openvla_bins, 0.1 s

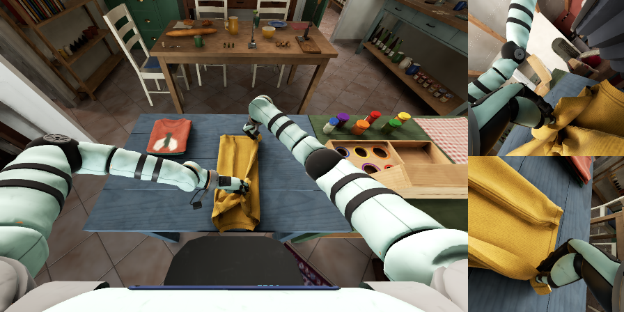R 96 -84 738, 44 56 70, -74 -22 64, 0, tips 10 30 105, 18 39 104, 4 41 106. L 32 130 558, 48 49 73, -88 29 39, 0, tips 12 -34 105, 18 -43 106, 3 -41 105. Base. Head 0 50. Camera 1393, 1 -56 -83

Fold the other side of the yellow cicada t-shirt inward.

128 128 128 130 124 128 0 128 127 130 128 128 129 128 129 129 128 128 128 128 128 128 0 128 128 128 128 128 128 128 128 128 128 128 128 128 128
